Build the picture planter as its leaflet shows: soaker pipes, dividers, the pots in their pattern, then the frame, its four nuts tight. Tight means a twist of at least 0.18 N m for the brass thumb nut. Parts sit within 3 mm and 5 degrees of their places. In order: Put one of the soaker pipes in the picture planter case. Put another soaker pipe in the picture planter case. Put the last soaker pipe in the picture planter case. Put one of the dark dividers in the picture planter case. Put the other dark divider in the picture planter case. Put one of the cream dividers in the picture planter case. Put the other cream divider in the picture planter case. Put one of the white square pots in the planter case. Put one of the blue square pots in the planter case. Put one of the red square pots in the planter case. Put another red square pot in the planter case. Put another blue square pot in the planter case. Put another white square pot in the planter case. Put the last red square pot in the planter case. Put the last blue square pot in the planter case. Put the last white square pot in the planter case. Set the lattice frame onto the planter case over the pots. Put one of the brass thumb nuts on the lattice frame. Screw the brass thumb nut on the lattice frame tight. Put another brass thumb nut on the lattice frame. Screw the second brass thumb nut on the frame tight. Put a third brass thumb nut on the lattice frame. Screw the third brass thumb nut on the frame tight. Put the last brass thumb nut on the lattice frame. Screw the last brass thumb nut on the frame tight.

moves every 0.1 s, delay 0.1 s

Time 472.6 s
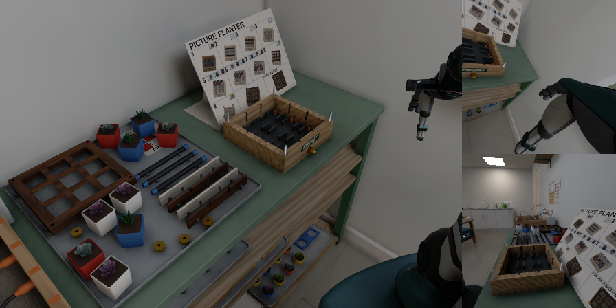C540 R610626431499600500524500597096t515488623i521606624m504606625e588545320

hold
R500498500
R500494500e500494500
R500488500e500487500
R500482500e500481501
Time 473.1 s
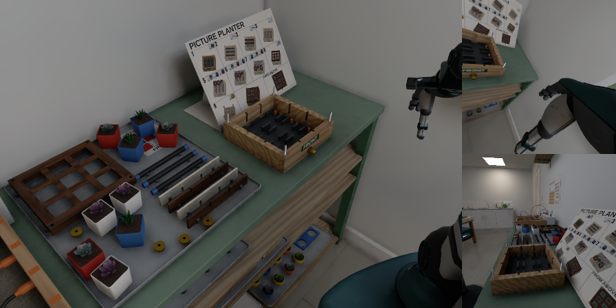C540 R610623431499600500524500597096t515488623i521606624m504606625e588542320

R500477500e500479499
R500473500e500478498
R500474500e500478499
R500477500e500478500
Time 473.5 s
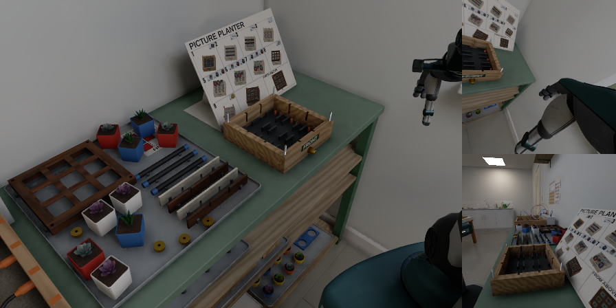C540 R610614431499600500524500597096t515488623i521606624m504606625e588536320

R500479500e500478500
R500479500e500478500
R500478500e500478500
R500478500e500478500
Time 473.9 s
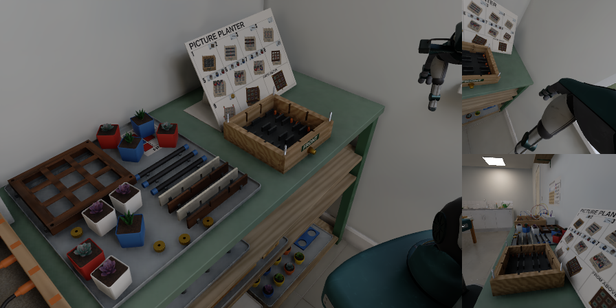C540 R610604431499600500524500597096t515488623i521606624m504606625e588527320

R500478500e500478500
R500479500e500478500
R500478500e500478500
R500478500e500478500
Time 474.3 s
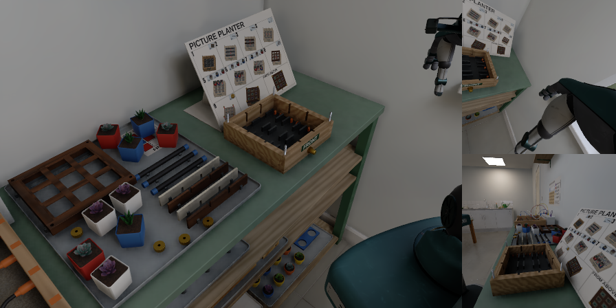C540 R610595431499600500524500597096t515488623i521606624m504606625e588517320

R500478500e500478500
R500478500e500478500
R500480500e500478501
R501484500e500478502
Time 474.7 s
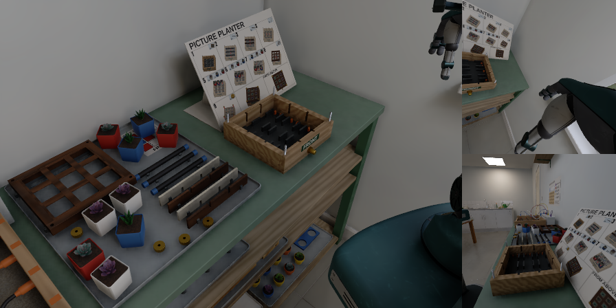C540 R610586431499600500524500597096t515488623i521606624m504606625e588508320

R501490500e501483503
R500495500
hold
hold
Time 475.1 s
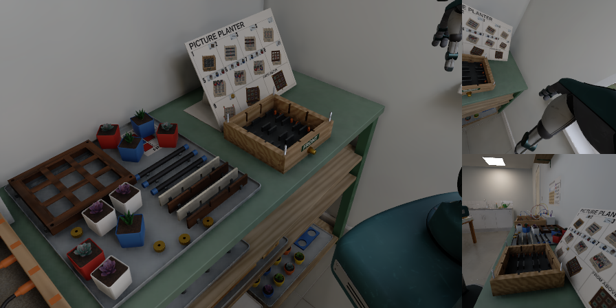C540 R610583430499600500524500597096t515488623i521606624m504606625e588501320

hold
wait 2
Ri499500500m500491500
Ri497500500m500470494
Ri495500500m501447474
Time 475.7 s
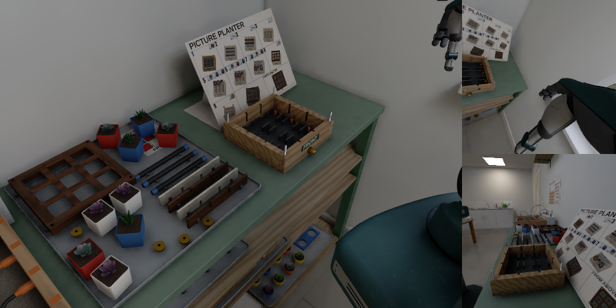C540 R610582431499600500524500597096t515488623i521606624m504601625e588502320

Ri495500500m502448453
Rm502468456
Rm501489473
hold
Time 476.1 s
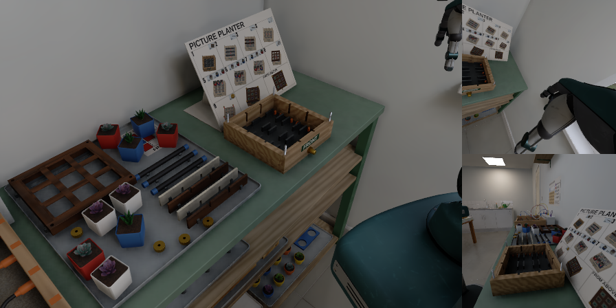C540 R610582431499600500524500597072t515488623i516605624m506544579e588502320

hold
hold
hold
R487506502500496500500t500509502i500485502
R473513503500492500500t500511502i500483502
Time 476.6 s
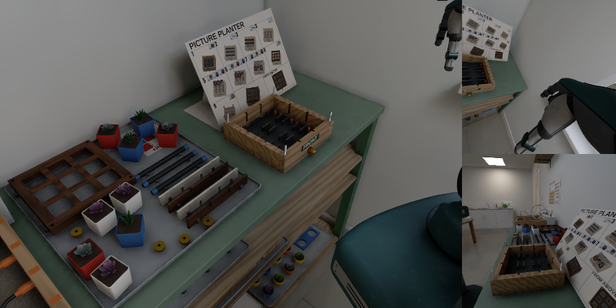C540 R609583431499600500522500597069t515489623i515602624m506543575e588501320

R459519505500489500500t500514501i500485501
R451522506500487501500t500511500i500489500
R446524506500485501500t500509500i500489500
R444525506500485501500t500510500i500489500
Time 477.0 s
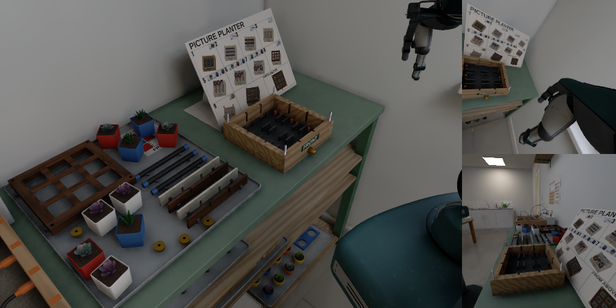C540 R594590433499600500507500600046t515504625i515585626m506543575e591501323

R442525506500485501500t500510500i500489500
R441526506500485501500t500509500i500488500
R441526505500486502500t500508500i500492500
R442525505500487502500t500509500i500494500
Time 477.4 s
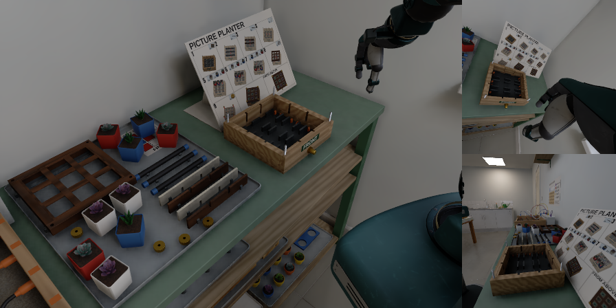C540 R569602436499600499483501599027t515515625i515570626m506543575e592500337

R442524505501487502500t500510500i500496500
R441524505501487501500t500500499i500497499
R441525505500488501500t501507498i501490497m500500498
R442525505500489501500t500505500i500499500m500501500
